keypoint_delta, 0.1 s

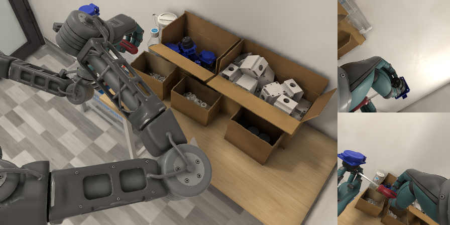R -117 550 649, 12 95 30, 55 -31 77, 18, tips 14 31 123, 21 64 124, 4 64 124, -12 62 121. L -234 560 748, -1 -100 9, -65 -6 -76, 27, tips 15 -25 124, 25 -67 125, 7 -67 125, -11 -44 56. Base. Camera 1579, 0 80 60, 100 0 0

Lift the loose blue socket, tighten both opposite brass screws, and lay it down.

R513495518478501478462518457t503529488i500481493m500493497r500496499 L514499514486506482466494459t500480494i498511497m499509497r500500500 B500500500
